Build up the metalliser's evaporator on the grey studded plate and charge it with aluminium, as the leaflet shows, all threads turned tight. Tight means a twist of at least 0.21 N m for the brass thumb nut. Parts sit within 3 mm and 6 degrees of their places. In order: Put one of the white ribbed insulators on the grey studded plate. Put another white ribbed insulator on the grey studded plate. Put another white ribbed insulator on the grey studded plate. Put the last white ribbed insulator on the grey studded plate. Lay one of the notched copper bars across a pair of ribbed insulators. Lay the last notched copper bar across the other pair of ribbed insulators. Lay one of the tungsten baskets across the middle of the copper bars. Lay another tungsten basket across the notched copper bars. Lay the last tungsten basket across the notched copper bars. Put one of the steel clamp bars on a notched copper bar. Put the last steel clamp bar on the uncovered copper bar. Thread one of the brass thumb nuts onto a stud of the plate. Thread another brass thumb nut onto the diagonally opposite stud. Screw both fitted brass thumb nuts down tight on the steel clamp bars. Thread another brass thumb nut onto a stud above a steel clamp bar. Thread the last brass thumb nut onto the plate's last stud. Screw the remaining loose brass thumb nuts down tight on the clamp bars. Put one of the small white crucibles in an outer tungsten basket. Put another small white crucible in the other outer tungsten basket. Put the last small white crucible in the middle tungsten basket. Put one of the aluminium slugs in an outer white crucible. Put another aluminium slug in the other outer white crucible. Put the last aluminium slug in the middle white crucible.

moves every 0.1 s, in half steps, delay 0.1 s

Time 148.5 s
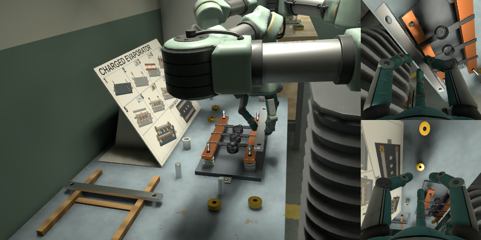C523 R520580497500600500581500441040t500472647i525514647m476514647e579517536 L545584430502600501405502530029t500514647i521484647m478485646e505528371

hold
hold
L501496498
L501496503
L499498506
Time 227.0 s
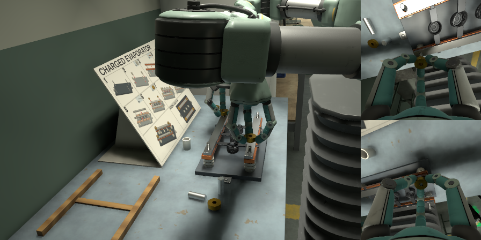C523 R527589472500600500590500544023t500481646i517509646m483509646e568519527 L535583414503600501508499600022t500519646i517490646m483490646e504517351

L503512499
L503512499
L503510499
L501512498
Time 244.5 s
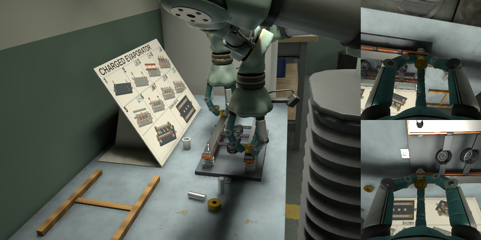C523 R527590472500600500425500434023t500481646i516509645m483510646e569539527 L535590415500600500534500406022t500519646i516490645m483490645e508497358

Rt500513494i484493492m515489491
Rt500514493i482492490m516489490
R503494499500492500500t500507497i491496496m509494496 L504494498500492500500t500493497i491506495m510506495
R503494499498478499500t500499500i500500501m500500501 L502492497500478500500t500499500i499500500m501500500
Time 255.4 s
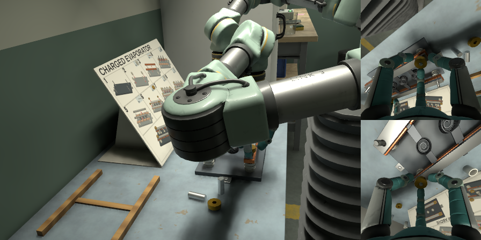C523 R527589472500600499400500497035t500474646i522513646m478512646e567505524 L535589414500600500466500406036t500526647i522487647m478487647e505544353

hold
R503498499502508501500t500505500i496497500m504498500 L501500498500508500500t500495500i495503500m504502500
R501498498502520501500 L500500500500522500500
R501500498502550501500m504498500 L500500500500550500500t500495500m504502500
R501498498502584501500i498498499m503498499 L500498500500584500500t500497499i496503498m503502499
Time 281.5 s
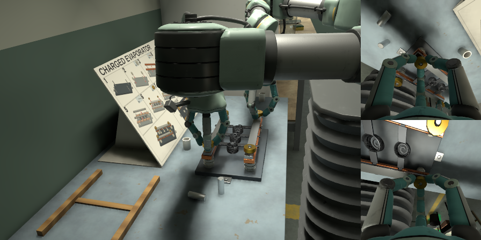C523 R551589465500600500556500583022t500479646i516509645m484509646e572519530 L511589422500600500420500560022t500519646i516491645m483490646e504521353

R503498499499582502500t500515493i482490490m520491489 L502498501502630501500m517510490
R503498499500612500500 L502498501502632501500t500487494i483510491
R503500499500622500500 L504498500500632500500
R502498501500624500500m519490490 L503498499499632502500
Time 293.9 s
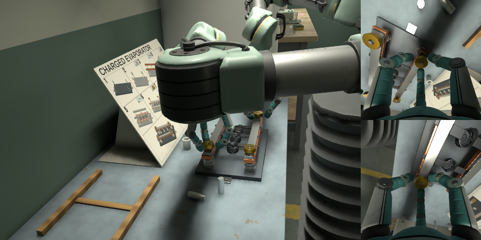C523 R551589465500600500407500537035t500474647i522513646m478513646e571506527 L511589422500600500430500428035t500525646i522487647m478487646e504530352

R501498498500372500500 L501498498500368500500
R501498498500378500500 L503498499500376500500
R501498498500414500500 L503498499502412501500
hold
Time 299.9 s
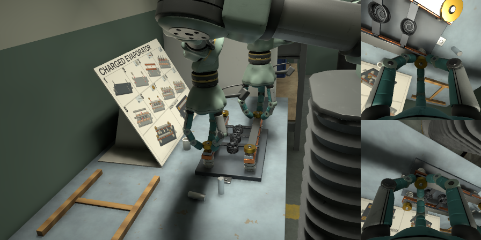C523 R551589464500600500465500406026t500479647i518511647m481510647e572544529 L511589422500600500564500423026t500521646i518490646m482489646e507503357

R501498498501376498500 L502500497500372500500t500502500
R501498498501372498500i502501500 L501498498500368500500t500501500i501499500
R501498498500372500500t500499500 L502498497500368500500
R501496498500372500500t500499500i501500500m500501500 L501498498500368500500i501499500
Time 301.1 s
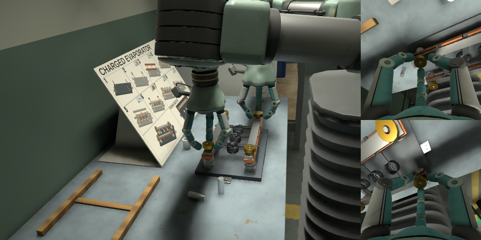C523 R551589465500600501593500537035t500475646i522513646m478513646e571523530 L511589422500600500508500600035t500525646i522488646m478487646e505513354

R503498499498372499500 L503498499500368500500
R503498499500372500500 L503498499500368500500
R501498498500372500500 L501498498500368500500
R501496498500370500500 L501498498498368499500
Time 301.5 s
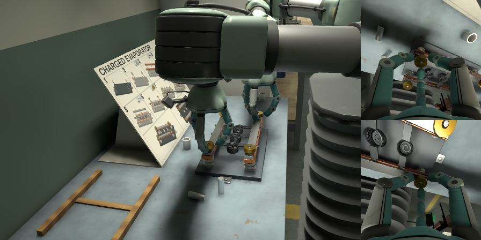C523 R551589465500600500540500592035t500475646i522513646m478513646e571517530 L511589422500600501433500574035t500525646i522487646m478487646e504518353

R501496498500370500500e497460489 L501496498500368500500
R503496499500372500500 L503498499500368500500e498538499
R503498499500372500500 L503498499500368500500
R504498498501372498500 L504498498500368500500
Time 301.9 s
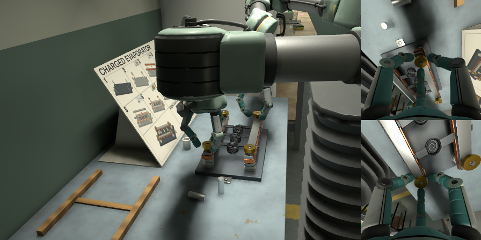C523 R551589465500600500462500593035t500475646i522513646m478513646e571511528 L511589422500600500400500503035t500525646i522487646m478487646e504523352

R501498498500372500500 L501498498500368500500
R501496498500372500500 L501498498500366500500
R501498498500372500500 L501498498500366500500
R501498498501370498500 L503498499500368500500
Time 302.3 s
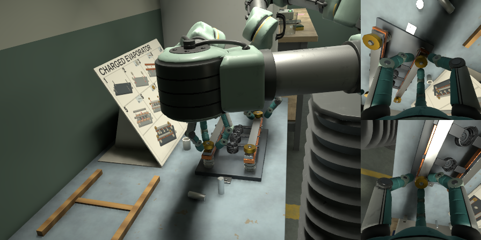C523 R551589465500600500408500539035t500475646i522513646m478513646e571505527 L511589422500600500429500429035t500525646i522487646m478487646e504530352

R503498499501370498500 L503498499500368500500
R503498499500394500500 L503498499500392500500
R503496499500438500500 L501498498500434500500
R501498498500476500500
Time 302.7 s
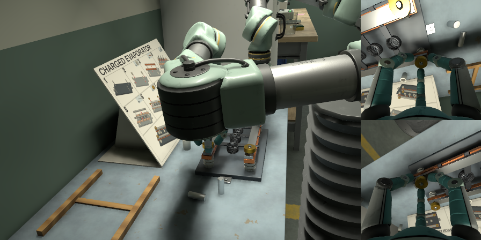C523 R551589465500600500407500464035t500475646i522513646m478513646e570501525 L511589422500600500500500400035t500525646i522487646m478487646e504536352

hold
R501498498
hold
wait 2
L503500499
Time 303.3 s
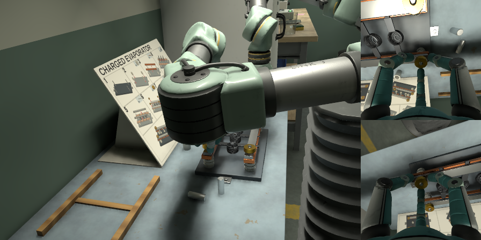C523 R551589464500600500411500454035t500475646i522513646m478513646e570500524 L511589422500600500512500401035t500525646i522487646m478487646e504537353

hold
hold
R503498499500514500500t500504500i496498500m503498500 L501500498500516500500t500496500i496502500m504502500
R503500499499534502500 L501502498500534500500
R503500499499570502500m503498500 L501500498500570500500t500496500i496502500
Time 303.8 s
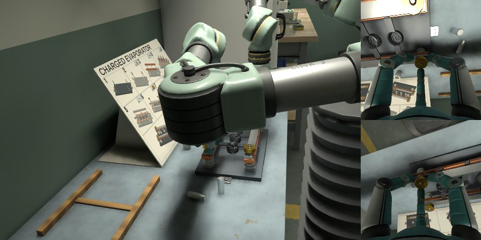C523 R551589465500600500409500458032t500477646i521512646m479512646e570501525 L511589422500600500507500400032t500524646i521488647m479488646e504537352

R501498498500600500500t500499500i499500500m500499500 L503498499500602500500t500501500i499500500m500501500
R501498498500620500500t500504498i494497497m506496497e498526508 L503498499500624500500t500495498i492505497m507504497
R501498498500626500500t500510496i486492493m514492493 L501498498500632500500t500487495i484510491m516509492
R503498499500628500500t500517492i478488487m521488487 L501498498500632500500t500481491i477514485m523513486
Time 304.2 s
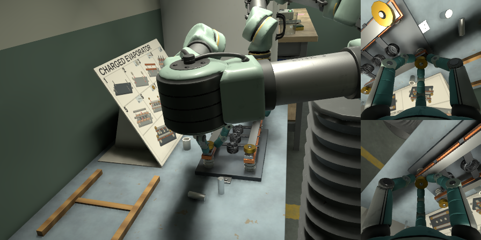C523 R551589464500600500400500507028t500478646i519511646m481511646e571504526 L511590422500600500457500410027t500522646i518489646m481489646e504533352

R503498499500630500500t500516492i477488487m520488488 L501496498500632500500m522512487
R503498499500630500500i477489487m519487488 L501496498500632500500i479513487
R503496499500628500500i477490487 L503496499500634500500t500484492m521512488
R503496499500628500500m518487489 L503496499500634500500
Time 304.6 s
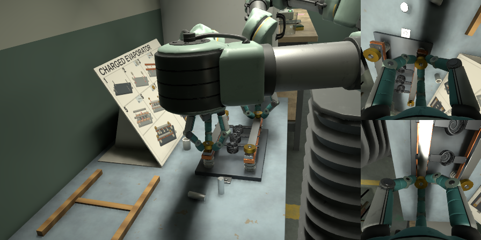C523 R551589464500600500435500576023t500481645i518508645m484510645e571509528 L511590422500600500405500469022t500519645i516490645m483491645e504526352

R503496499500628500500 L503496499500634500500
R503496499502630501500 L503496499500632500500
R503496499502630501500e500528504 L503496499500632500500
R503496499502630501500 L503496499500632500500
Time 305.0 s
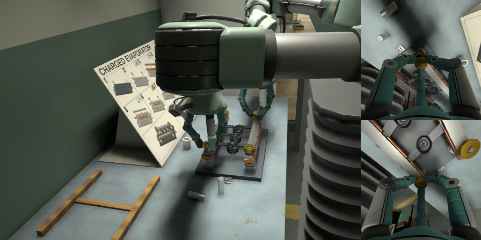C523 R551589464500600500508500600023t500481645i518508645m484510645e571515530 L511590422500600500412500548022t500519645i515490645m483491645e504520353

R503496499500628500500 L503496499501634498500
R503496499500628500500 L503496499501634498500
R503496499500628500500t500516492i478491487 L503496499500634500500
R503496499500630500500 L503496499502632501500
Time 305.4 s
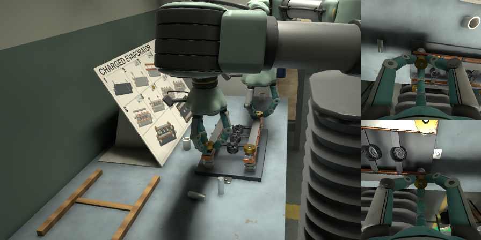C523 R551589464500600500576500565023t500481645i517508645m484510645e571521530 L511590422501600500475500597022t500519645i516490645m483491645e504515354

R503496499500630500500 L503496499502632501500i480513488m521511488
R503496499502628501500 L503496499500632500500
R503496499502628501500 L504496500500634500500
R503496499500628500500 L503496499500634500500
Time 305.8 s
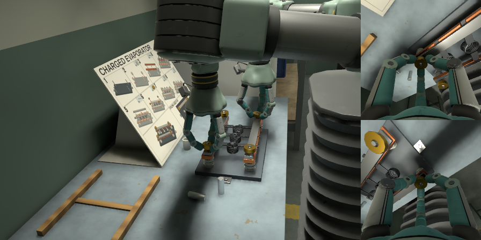C523 R551590464500600500600500491023t500481645i517509645m483509645e572528531 L511590422500600500553500585022t500519645i516490646m483491645e505510355

R503496499500628500500 L504496498500634500500
R503496499500628500500 L504494498500632500500
R503496499500628500500 L504496498500632500500t500485493i481513488m520511489
R503496499500630500500 L504496498501632498500
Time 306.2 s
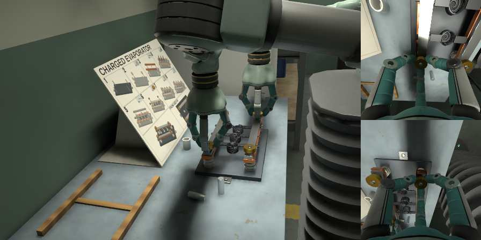C523 R551590464500600500556500417023t500481645i517509645m483510645e572537531 L511590422500600500600500509022t500519645i516490646m484490645e506506356

R503496499500630500500 L504496498500634500500
R503496499500630500500 L503496499500634500500
R503496499500622500500i478491488m519487488 L503496499500626500500t500486493m519511489
R504496498500584500500 L504494498500588500500i481512488m518511489
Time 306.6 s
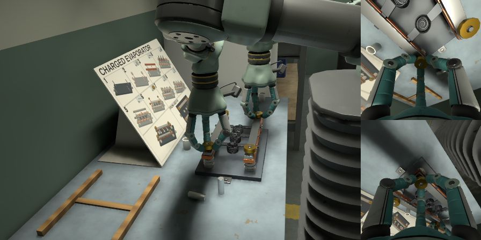C523 R551590465500600500480499402023t500481645i517509645m483510645e573544530 L511590422500600500575500434022t500519645i516490646m484490645e507503357

R503496499500542500500 Li482512489m518510489
Rt500510496i485494493m513490493 L504496498500512500500
Rt500509496m513491493
Rt500511495i483492491m515489491
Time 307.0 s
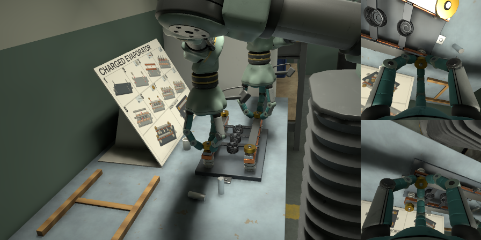C523 R551590465500600499454499411023t500481645i517510645m483510645e573546529 L511590422500600500553500415022t500519645i516490646m483490645e507502358

R504496498501498498500t500509496i486493493m513491493 L503494499500498500500t500490495i486509492m514508492
R504496498503486499500t500503499i495498498m505497498 L504492498500486500500t500496499i495503498m505503498
R504494498503466499500t500499500i501500500m499500500 L504490498500466500500t500501500i501500500m499500500
R504494498502430501500t500498500i502501500m498501500 L504490498500430500500t500502500i502499500m498499500
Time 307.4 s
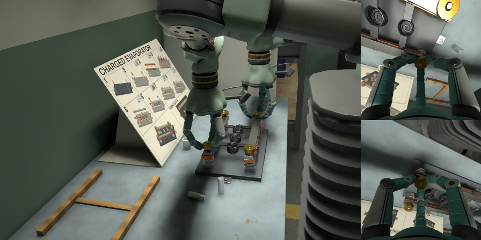C523 R551589464500600500458500409025t500480645i517511646m482510646e572545529 L511590422500600500557500418024t500520646i517490646m483489646e507502358

R503496499500398500500t500498500i502501500 L503492499500398500500t500503500i502498500m497499500
R503496499500376500500 L503496499500376500500
R501498498501370498500m500501500 L501498498500370500500t500501500
R501498498501368498500 L501500498500368500500
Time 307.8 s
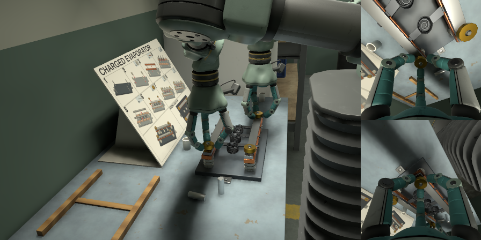C523 R551589465500600501518501402029t500478645i519512646m479511646e572540530 L511589422501600500594499465030t500523646i519488646m480488646e507504357

R501498498499368497500 L501498498500368500500
R503496499498368499500i501500500 L502498497500368500500t500501500i502499500m499500500
R503496499498368499500 L501496498499368502500t500502500i503499500
R503496499500368500500 L503498499499368502500
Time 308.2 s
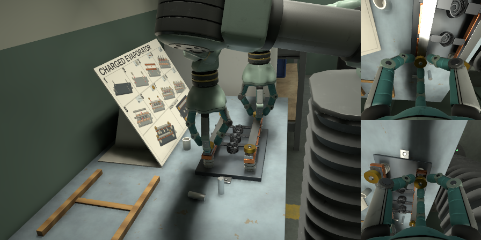C523 R551589465500600500584500446030t500478646i520512646m480511646e572532531 L511589422500600500590500544031t500523646i520487646m479488646e506507355

R501498498500368500500 L503498499500368500500t500502501i502500500m499499500
R502498497500368500500 L503498499500368500500
R502498497500368500500 L502498497500368500500m499499500
R502496497500368500500 L501498498500368500500
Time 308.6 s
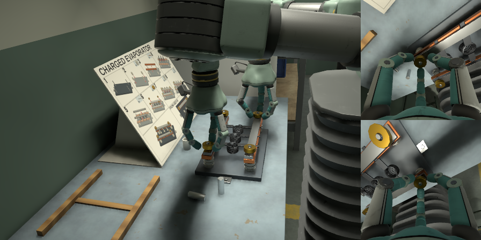C523 R551589465500600501597500523031t500477646i520512646m480511646e571525531 L511589422501600500530500595035t500525647i522487646m478487646e505510355

R503496499500368500500e501458498 L501498498500368500500
R503498499500368500500 L503498499500368500500
R503498499501368498500 L503498499499368502500
R503498499501368498500 L503498499499368502500e496536495
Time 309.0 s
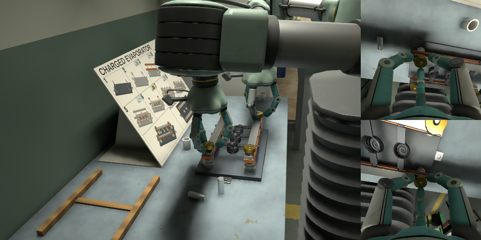C523 R551589464500600501550500587030t500477646i520512646m480511646e571518530 L511589422501600500452500588035t500526647i522487646m478487646e504515353

R501496498498370499500 L501498498500368500500
R501498498498370499500 L501498498500368500500
R501498498498368499500 L501498498500368500500
R503498499500368500500t500499500i501501500m499501500 L503498499500368500500
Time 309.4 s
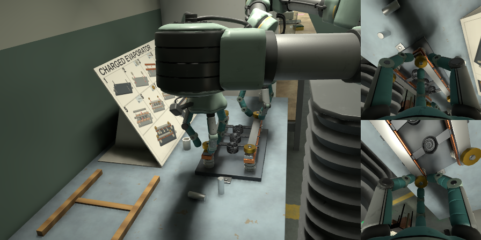C523 R551589464500600500473500596030t500478646i520512646m480511646e571512529 L511589422500600500403500525035t500526647i522487646m478487646e504521352

R503496499500368500500t500498500 L504498498500368500500
R503496499500368500500i502501500m498501500 L504496498500368500500
R501496498500368500500t500498501 L501498498500368500500
R501498498500368500500i501500501e496462484 L501498498500368500500
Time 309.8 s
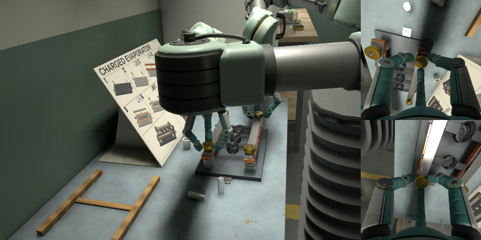C523 R551589465500600500407500537034t500476646i522513646m478512646e571505527 L511589422500600500421500439035t500526647i522487646m478487646e504528352

R501498498500376500500 L501498498500376500500
R501498498501412498500t500499500 L503498499500414500500
L503498499500456500500
hold
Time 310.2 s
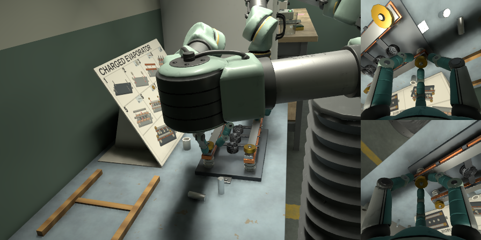C523 R551589464500600500402500481035t500474646i522513647m478512646e570501525 L511589422500600500466500406035t500526647i522487646m478487646e504533352

hold
hold
R503498499499514502500t500504500i495497499m504498500 L503498499500516500500t500495500i496502500m503502500
R502498501499534502500 L503500499499536502500
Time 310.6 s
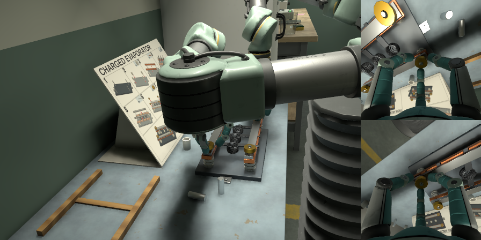C523 R551589464501600501402501479036t500474646i522513647m478512646e570500524 L511589422500600500468500405035t500525647i522487646m478487646e504533352

R502498501499570502500t500504501i495497500 L501500498499572502500t500495500i496502500m503502500
R503498499499602502500t500501500i499500500m500501500 L501498498500602500500i497502500m503502500
R503498499499624502500t500504498i493497497m505497498 L502496501500624500500t500496498i495503498m504503498
R503498499500630500500t500510495i485492492m513493493 L502496501500630500500t500489495i488507494m512507494
